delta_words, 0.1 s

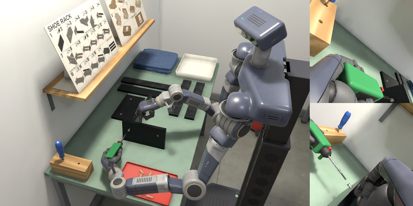R -68 943 1049, -34 94 -4, -93 -34 -10, 0, tips 21 44 80, 18 48 124, 6 44 75, -10 40 66, -22 39 60. L -185 991 883, 30 9 95, 93 -26 -27, 35, tips 16 -23 124, 24 -73 125, 5 -74 126, -13 -67 122, -28 -69 109. Base. Camera 1093, 0 62 79, 100 0 0

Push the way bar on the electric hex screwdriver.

R right 1 down 3 near 1t501501500i500500500m500500500r500500500l499499500 L up 1 close 15t507453477i496531488m500520493l500500500 B500500500
